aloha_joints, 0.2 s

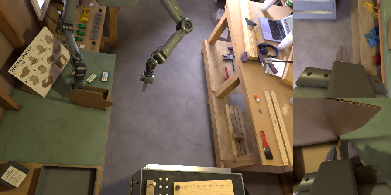R joints 10 23 -19 91 0 -70 35, 578 -320 958, 49 -25 -83, -27 -95 13, 33. L joints 56 42 -81 92 -39 -33 94, 581 162 986, 50 -20 -84, -37 -93 0, 0. Torso joints 603. Base. Camera 1219 -97 2238, -41 19 -89, 14 98 15
[0.972, 0.730, -1.412, 1.601, -0.676, -0.581, 1.644, 0.00, 0.182, 0.394, -0.332, 1.582, -0.004, -1.217, 0.616, 0.36, 0.603, 0.000, 0.000, 0.000]

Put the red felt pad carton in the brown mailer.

[0.972, 0.731, -1.412, 1.602, -0.677, -0.582, 1.644, 0.00, 0.164, 0.398, -0.335, 1.610, 0.005, -1.230, 0.622, 0.36, 0.603, 0.000, 0.000, 0.000]
